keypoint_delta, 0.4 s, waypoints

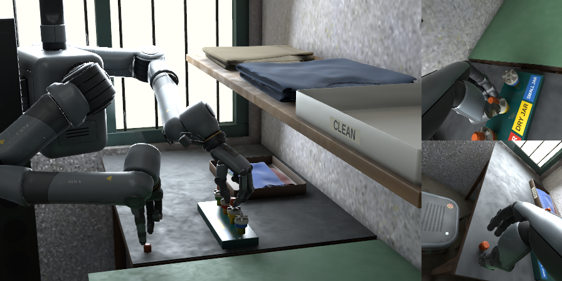R -162 584 1384, 1 100 -2, 1 2 100, 46, tips 16 16 124, 26 78 124, 6 78 124, -13 40 66. L 48 548 1504, -3 100 -1, -92 -3 40, 8, tips 16 -34 123, 25 -59 124, 6 -59 124, -13 -42 56. Base. Camera 633, 0 26 97, 100 1 0

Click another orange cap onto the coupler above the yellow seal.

R500500500500500505500500496t500500500i500501500m500501500r500500500 L499506500508500496493500503t503481494i499510496m500510495r500499500 B500500500
